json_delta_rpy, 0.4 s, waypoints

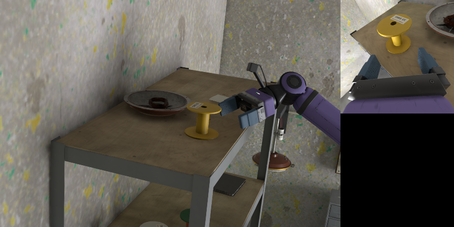R 534 163 446, 64 69 -33, 73 -68 0, 91. Camera 253 1443 881, 32 -89 -32, -93 -36 7

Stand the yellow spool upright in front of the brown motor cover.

{"arm": {"position": {"x": 58.5, "y": 61.6, "z": -13.3}, "rotation": {"roll": -0.1, "pitch": 0.0, "yaw": 0.0}}}
